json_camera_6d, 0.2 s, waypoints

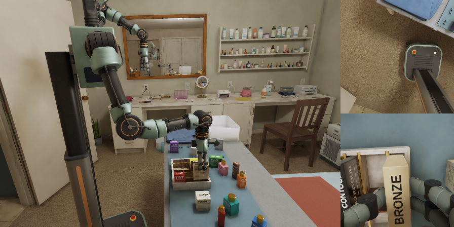R 148 247 874, 3 95 30, 3 30 -95, 20, tips 0 -18 145, 12 19 147, -12 19 146. L -181 -321 1334, 3 95 30, 37 27 -89, 126, tips 0 75 145, 12 -74 147, -12 -74 147. Base. Camera 633, -3 -95 -30
{"right": {"position": [0.148, 0.247, 0.874], "rotation": [0.999, -0.041, 0.017, 0.028, 0.304, -0.952], "gripper": 0.020, "thumb": [0.000, -0.018, 0.145], "index": [0.012, 0.019, 0.147], "middle": [-0.012, 0.019, 0.146]}, "left": {"position": [-0.181, -0.321, 1.334], "rotation": [0.927, -0.138, 0.348, 0.373, 0.268, -0.888], "gripper": 0.126, "thumb": [0.000, 0.075, 0.145], "index": [0.012, -0.074, 0.147], "middle": [-0.012, -0.074, 0.147]}, "base": [0.000, 0.000, 0.000]}

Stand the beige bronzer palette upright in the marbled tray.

{"right": {"position": [0.148, 0.250, 0.875], "rotation": [0.999, -0.038, 0.000, 0.010, 0.288, -0.958], "gripper": 0.006, "thumb": [0.000, -0.010, 0.142], "index": [0.012, 0.011, 0.145], "middle": [-0.012, 0.013, 0.144]}, "left": {"position": [-0.182, -0.321, 1.333], "rotation": [0.927, -0.139, 0.348, 0.373, 0.269, -0.888], "gripper": 0.126, "thumb": [0.000, 0.075, 0.145], "index": [0.012, -0.074, 0.147], "middle": [-0.012, -0.074, 0.147]}, "base": [0.000, 0.000, 0.000]}
